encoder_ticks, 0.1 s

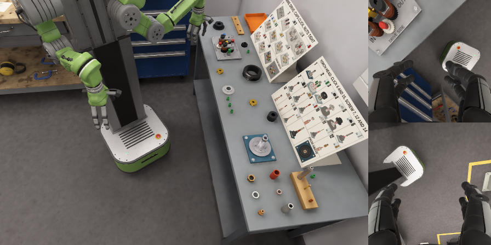R joints -9 -62 80 99 108 162 150, 303 -163 965, 0 0 -100, 84 -54 0, 126, tips 18 -74 147, 18 74 147, -18 74 147, -18 -74 147. L joints 96 -47 78 81 60 -148 76, 50 486 929, 0 0 -100, 36 -93 0, 65, tips 18 40 147, 18 -41 147, -18 -41 147, -18 41 147. Torso joints 750. Base. Camera 953 -222 1761, -45 32 -83, 55 83 2
1946,1345,2957,3179,3272,3890,3750,126,18,-74,147,18,74,147,-18,74,147,-18,-74,147,3140,1513,2938,2975,2736,362,2909,65,18,40,147,18,-41,147,-18,-41,147,-18,41,147,750,0,0,2048

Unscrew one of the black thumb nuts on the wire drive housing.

1946,1336,2972,3161,3307,3851,3654,126,18,-74,147,18,74,147,-18,74,147,-18,-74,147,3132,1573,2915,2939,2740,355,2671,46,18,29,147,18,-29,147,-18,-29,147,-18,29,147,752,0,0,2048
